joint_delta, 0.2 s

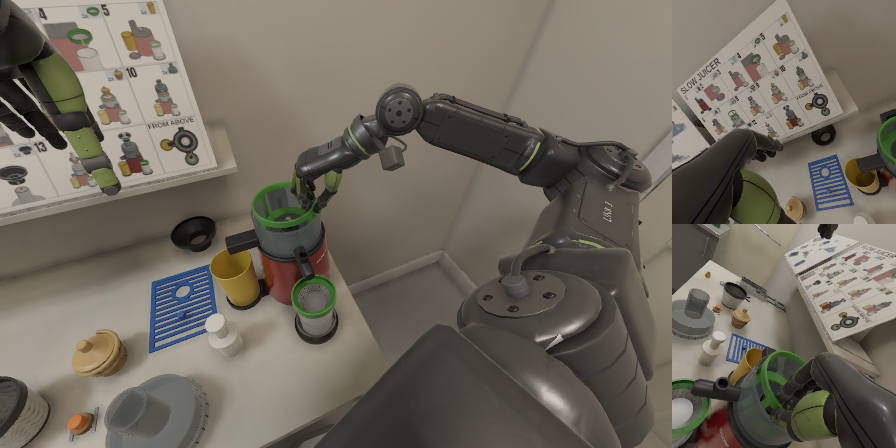R joints 45 83 -33 121 106 -58 -17, 404 -267 259, 9 15 -99, 63 76 17, 0, tips 15 40 125, 20 56 126, 4 53 124, -12 54 121, -27 51 109. L joints 128 14 -84 95 91 -96 81, 427 -24 454, 0 0 -100, -100 0 0, 96, tips 15 12 123, 21 -106 124, 4 -106 125, -13 -107 122, -28 -104 102. Torso joints 414. Base. Head -40 46. Camera 84 -54 604, 53 -45 -72, -64 -77 0

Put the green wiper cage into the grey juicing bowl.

R496501498501498506498500t501524490i499483493m500495497r501497499l500500500 B500500500
